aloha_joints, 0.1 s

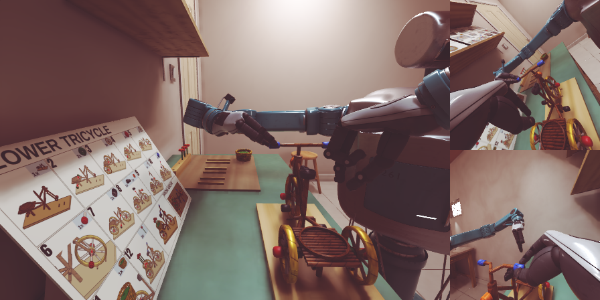R joints 101 63 -72 81 159 -75 -21, 530 -232 1019, -46 72 -52, 66 67 34, 3, tips 16 33 124, 16 58 125, 6 45 65. L joints 115 10 -74 60 126 -74 -55, 577 -65 996, 0 -26 -97, 26 93 -25, 0, tips 15 -37 124, 16 -57 126, 6 -44 74. Torso joints 135. Base. Camera 923 10 1121, -69 -67 -25, -69 72 -1
[1.999, 0.170, -1.295, 1.040, 2.206, -1.290, -0.963, 0.00, 0.015, -0.037, 0.124, 0.016, -0.057, 0.126, 0.006, -0.044, 0.074, 1.757, 1.100, -1.249, 1.412, 2.768, -1.302, -0.367, 0.03, 0.016, 0.033, 0.124, 0.016, 0.058, 0.125, 0.006, 0.045, 0.065, 0.135, 0.000, 0.000, 0.000]

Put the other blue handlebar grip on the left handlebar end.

[1.998, 0.169, -1.296, 1.039, 2.206, -1.291, -0.964, 0.00, 0.015, -0.037, 0.124, 0.015, -0.056, 0.125, 0.006, -0.044, 0.074, 1.713, 1.101, -1.190, 1.441, 2.740, -1.289, -0.342, 0.00, 0.017, 0.039, 0.122, 0.017, 0.052, 0.124, 0.006, 0.045, 0.065, 0.135, 0.000, 0.000, 0.000]
